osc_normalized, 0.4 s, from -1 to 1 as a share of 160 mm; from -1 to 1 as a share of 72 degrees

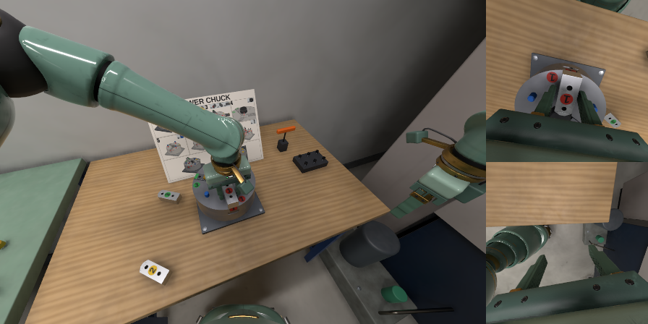R 350 -384 197, 0 0 -100, 52 -86 0, 80. L 419 44 127, 1 1 -100, -34 94 0, 42. Base. Camera 153 1 537, 69 1 -72, 1 -100 0

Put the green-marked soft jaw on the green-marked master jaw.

[0.000, 0.000, 0.000, 0.000, 0.000, 0.000, -0.45, -0.002, 0.005, 0.136, 0.000, 0.000, 0.000, 0.24, 0.000, 0.000, 0.000]
